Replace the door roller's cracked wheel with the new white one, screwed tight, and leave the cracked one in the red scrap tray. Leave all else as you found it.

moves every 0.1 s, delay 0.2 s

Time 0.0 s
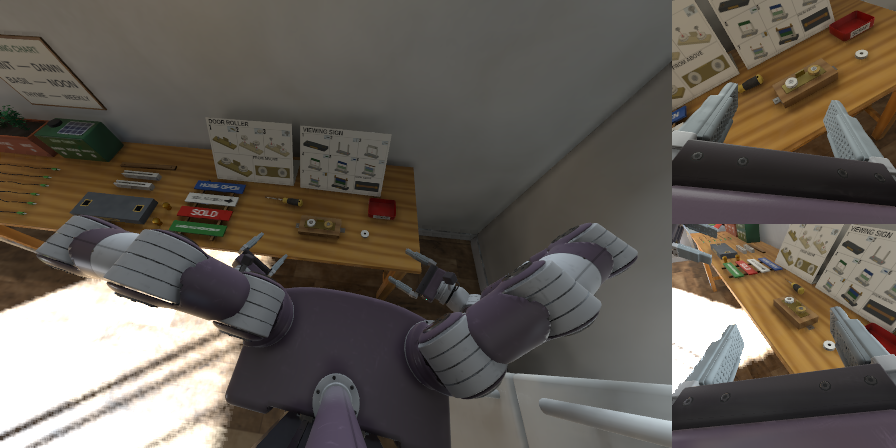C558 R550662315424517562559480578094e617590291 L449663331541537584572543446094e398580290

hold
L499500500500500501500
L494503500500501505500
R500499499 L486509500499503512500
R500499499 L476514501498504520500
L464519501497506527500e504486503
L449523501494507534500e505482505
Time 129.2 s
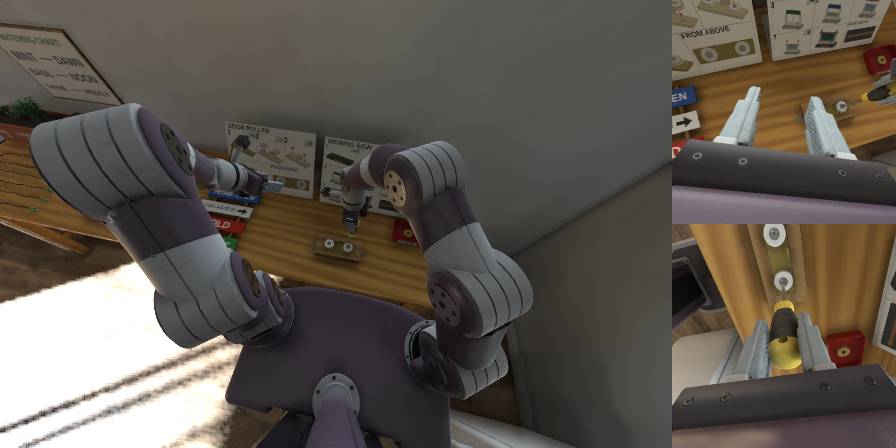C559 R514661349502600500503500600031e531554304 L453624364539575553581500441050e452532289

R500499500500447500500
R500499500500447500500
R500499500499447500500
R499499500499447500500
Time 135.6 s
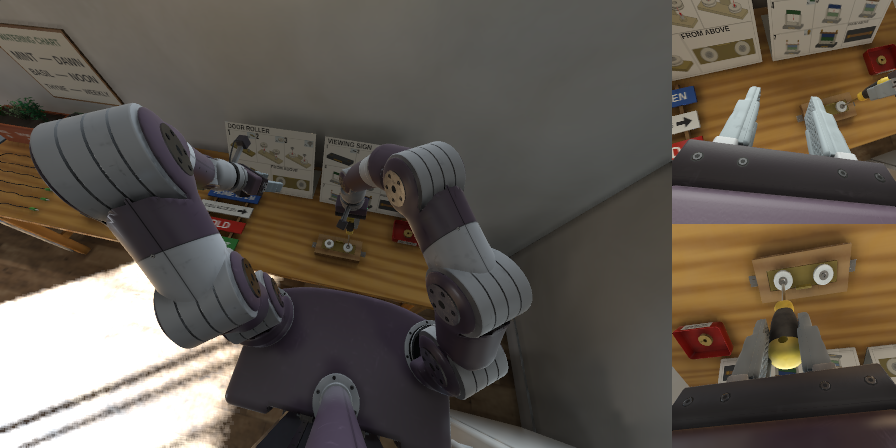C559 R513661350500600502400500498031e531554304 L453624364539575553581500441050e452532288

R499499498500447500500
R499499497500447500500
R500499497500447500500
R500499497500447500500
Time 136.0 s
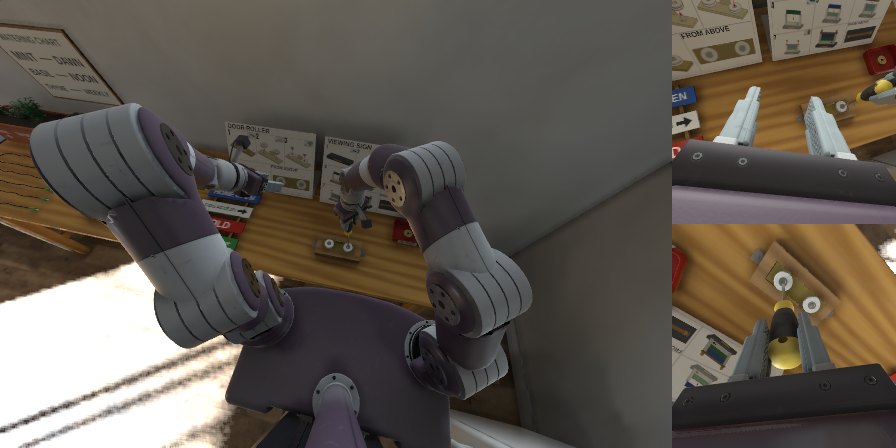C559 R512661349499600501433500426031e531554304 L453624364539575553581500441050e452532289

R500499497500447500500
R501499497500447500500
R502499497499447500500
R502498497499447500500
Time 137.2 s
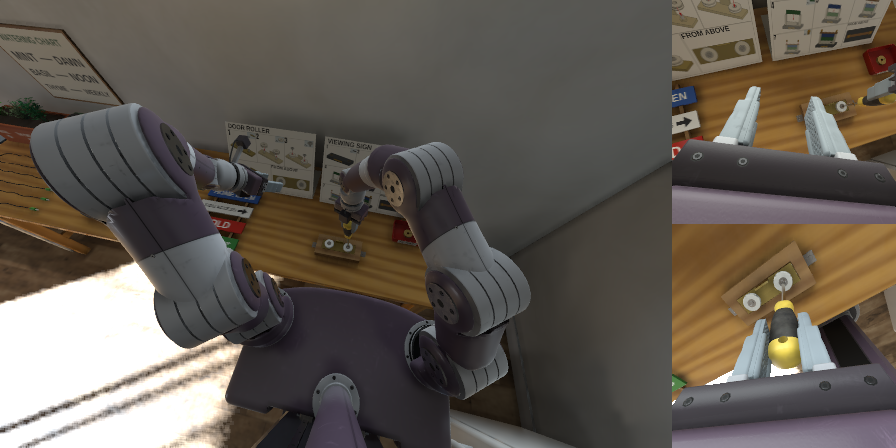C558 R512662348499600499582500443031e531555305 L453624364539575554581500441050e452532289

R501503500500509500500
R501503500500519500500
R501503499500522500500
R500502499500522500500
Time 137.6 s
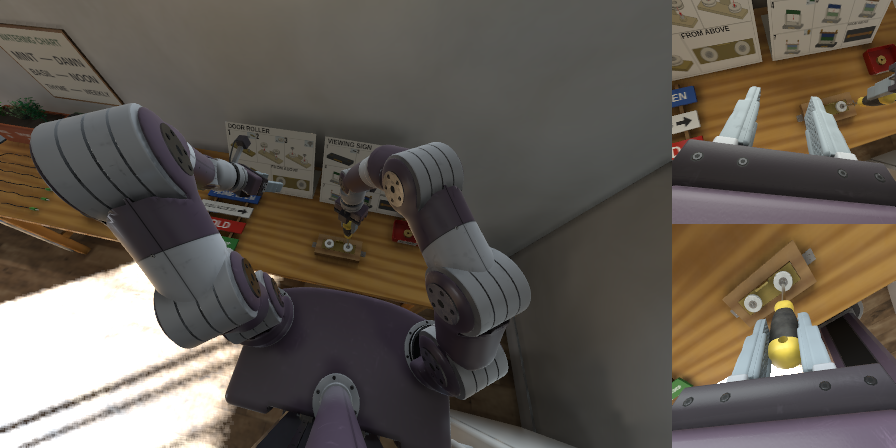C558 R512662348499600499573500432031e531555305 L453624364539575554581500441050e452532289

R500502499500522500500
R501502499500522500500
R501502499500523501500
R501502499500523500500
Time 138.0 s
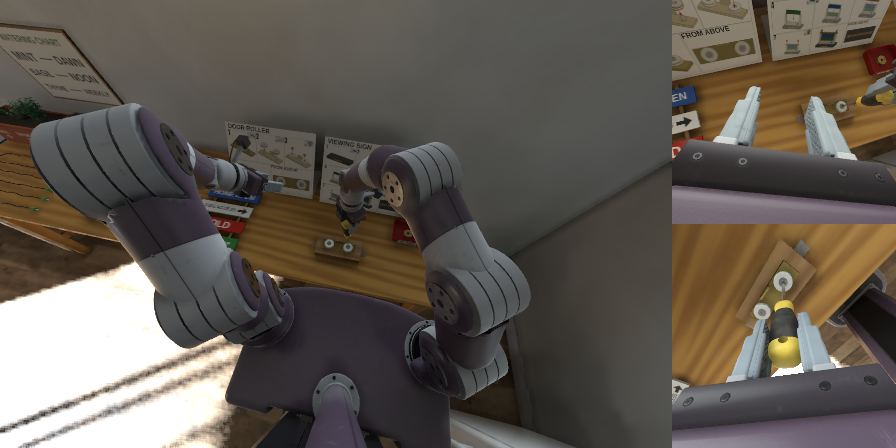C558 R512662348499600499548500412031e531555305 L453624364539575554581500441050e452532289

R500502499500522500500
R501502499500522500500
R501502500500523500500
R501502500500523500500
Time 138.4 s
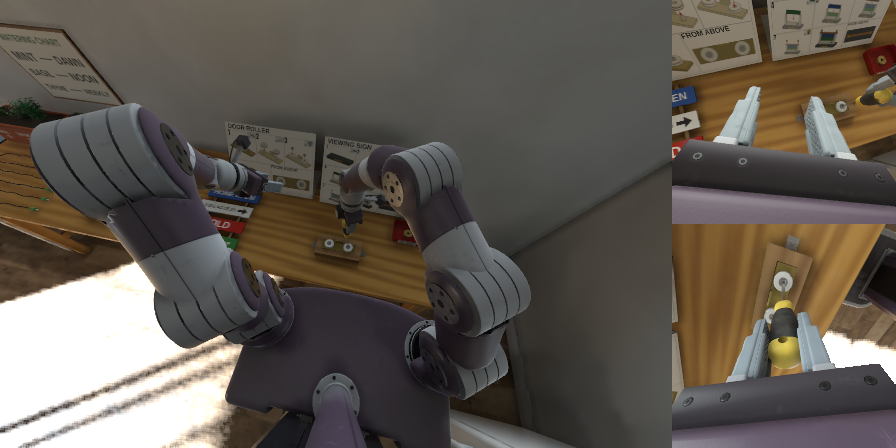C558 R512662349499600500518500402031e531555305 L453624364539575554581500441050e452532289

R501502499500518500500
R501502499500512500500
R501499499500499500500
hold
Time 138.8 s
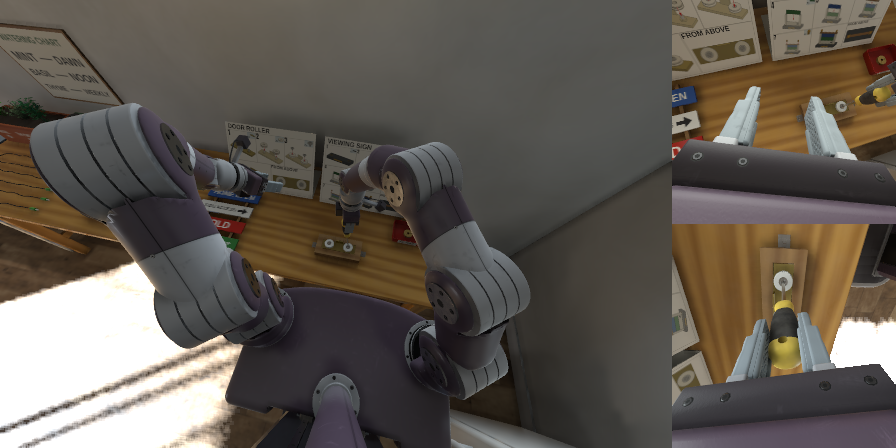C558 R511663349498600500499500400031e531555305 L453624364539575554581500441050e452532289

hold
hold
hold
R501499498501497499500
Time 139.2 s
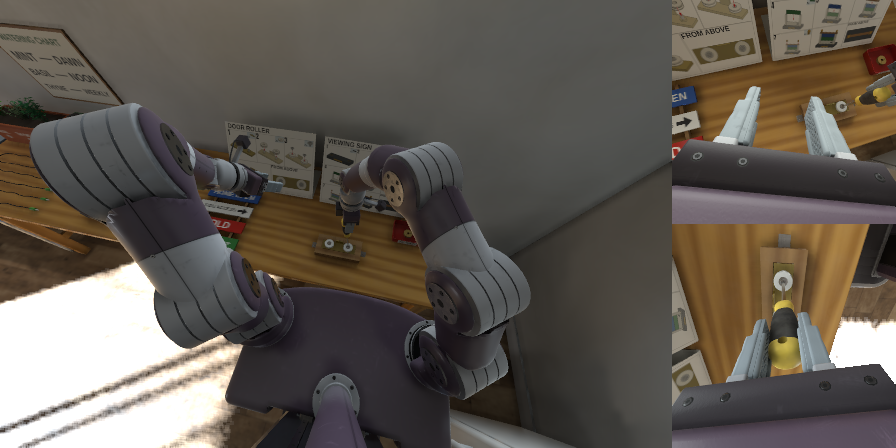C559 R511662349498600500501500400031e531555305 L453624364539575553581500441050e452532289

R501499498501495499500
R501497499500496500500
R501494499
R501488499
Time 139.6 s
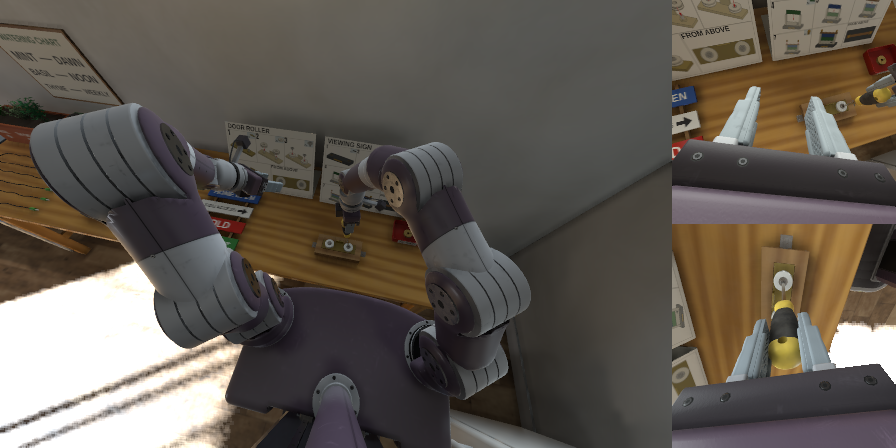C559 R512662349499600500506500400031e531555304 L453624364539575553581500441050e452532289

R501485498
R501489499
hold
hold
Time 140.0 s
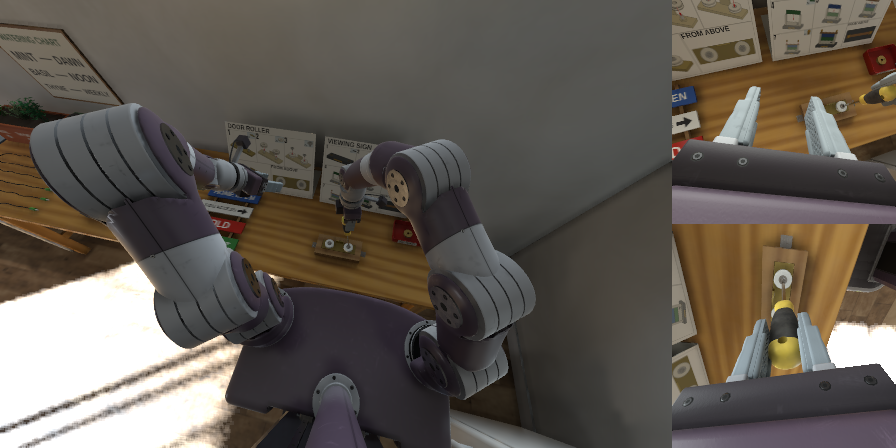C559 R512658349499600500507500400031e532552302 L453624364539575554581500441050e452532289

R500499499
hold
hold
hold
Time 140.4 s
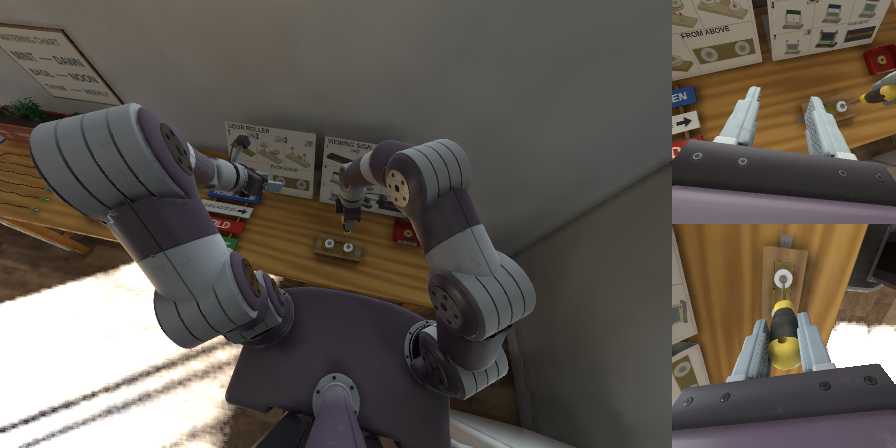C559 R511658349499600500507500400031e532552302 L453624364539575553581500441050e452532289

R501499498
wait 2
R500498499500520500500
R500498500500541500500
R501499501501548500500
R502499501501548500500
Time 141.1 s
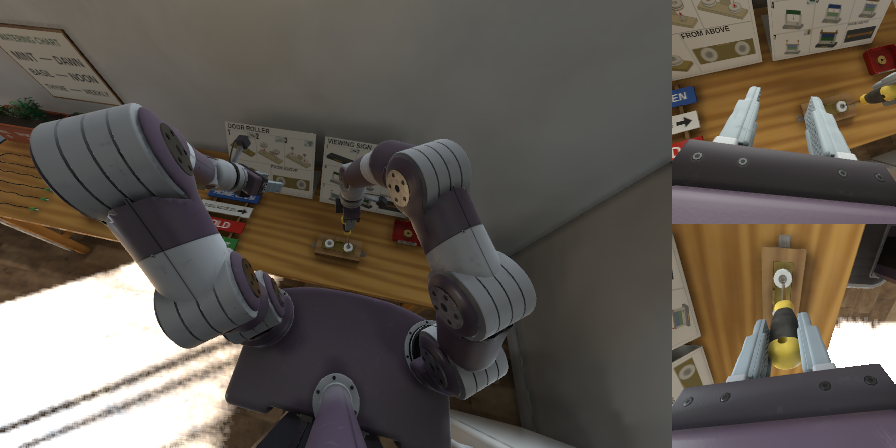C559 R511657349499600500485500401031e532552302 L453624364539575553581500441050e452532289

R502499500500547500500
R502499500500548500500
R502499500500548500500
R502499499500548500500
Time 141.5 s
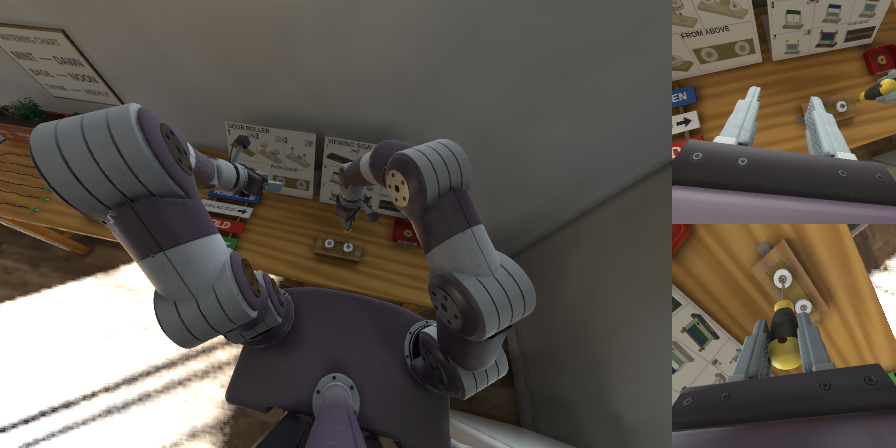C559 R512657349499600501423500436031e532552303 L453624364539575553581500441050e452532289

R503499499501548500500
R503499499501548500500
R502498498500548500500
R502499498500548500500
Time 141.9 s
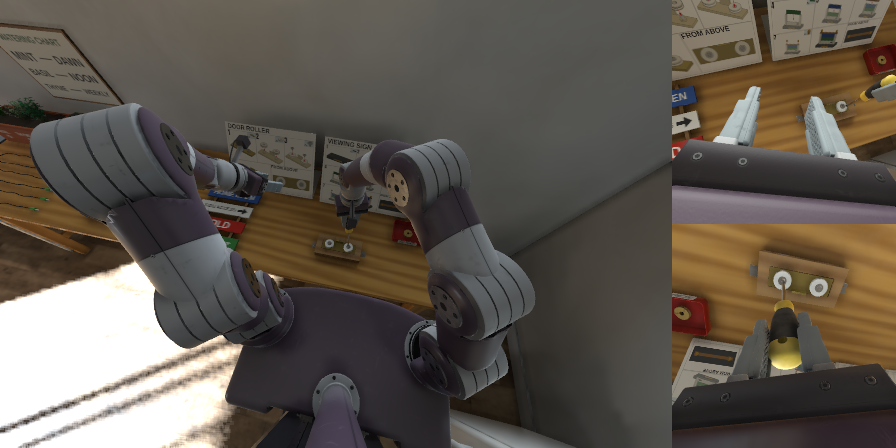C559 R512658350500600501400500504031e532552303 L453624364539575553581500441050e452532289

R502499498501548500500
R502499498501548500500
R502499497501548500500
R501498498500545500500
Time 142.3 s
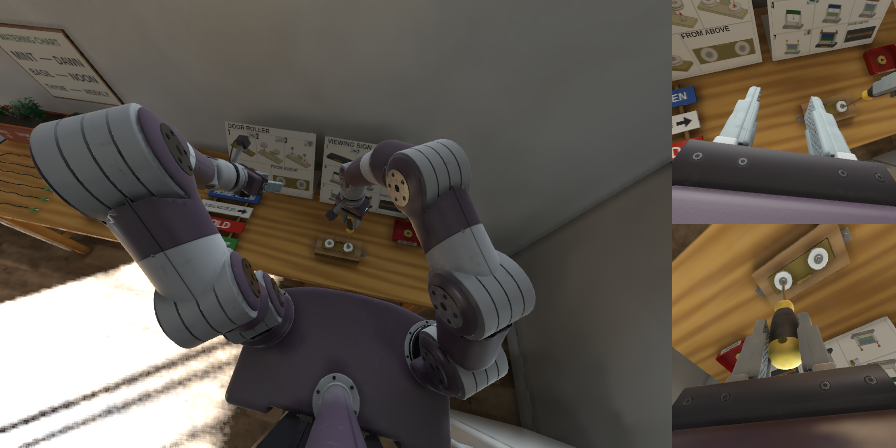C559 R513657349501600501429500570031e532552303 L453624364539575553581500441050e452532289

R497491502500529502500
R491487507501513505500
R481493514501508509500
R473503521500508512500
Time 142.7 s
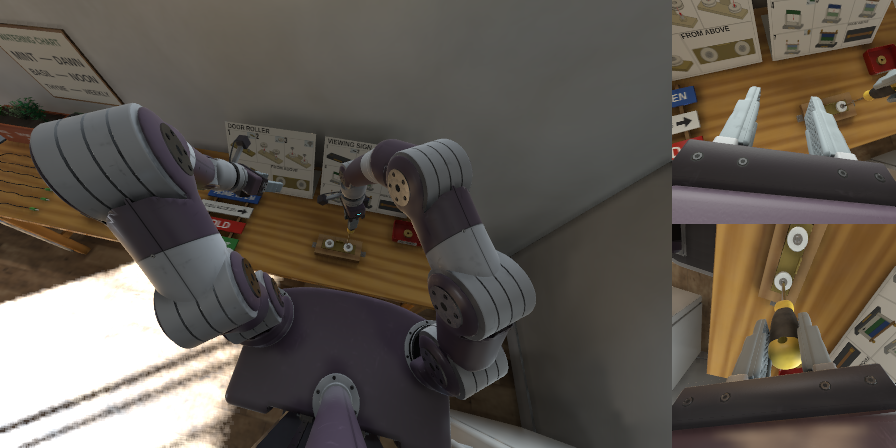C559 R512655350499600500475499597031e532552302 L453624364539575553581500441050e452532289

R469507525501509514500
R468508526501510515500
R468508526501510515500
R468507526502510515500
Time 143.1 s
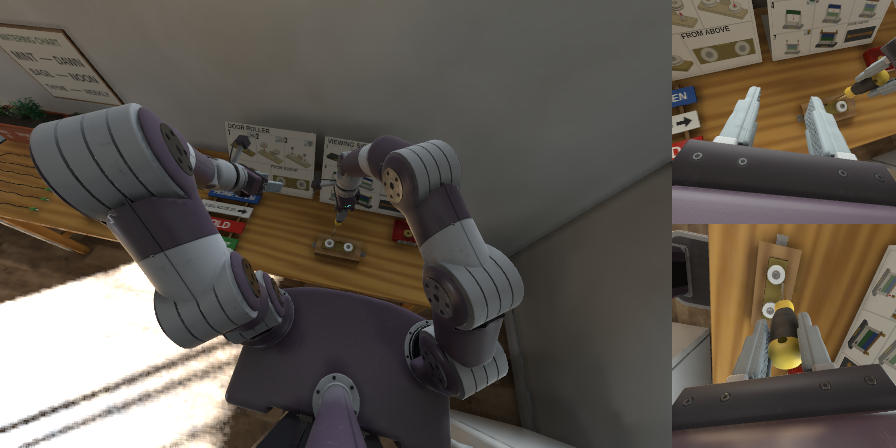C559 R500657360482598502489496599031e531559309 L453624364539575554581500441050e452532288

R468507526502510516500
R469506526502510516500
R469506527502510515500
R469506528502510515500
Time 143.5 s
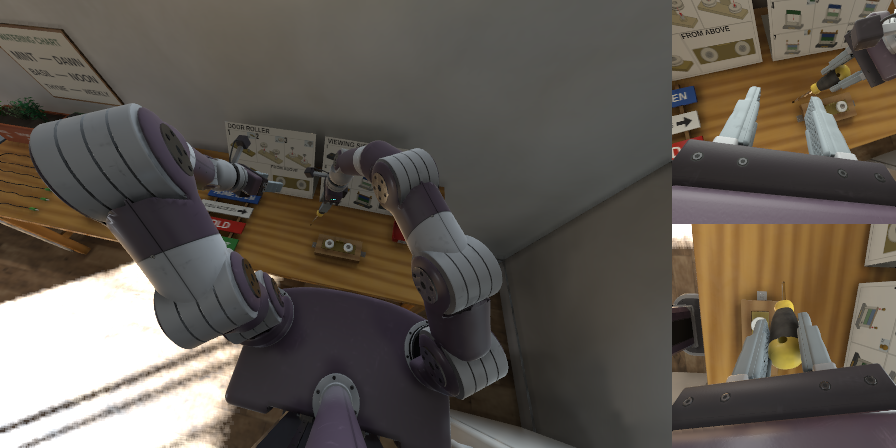C559 R486660372461592507505495600031e529569316 L453624364539575554581500441050e452532288

R469507528501510516500
R469506527501510515500
R471505525502510514500
R475504522502509513500
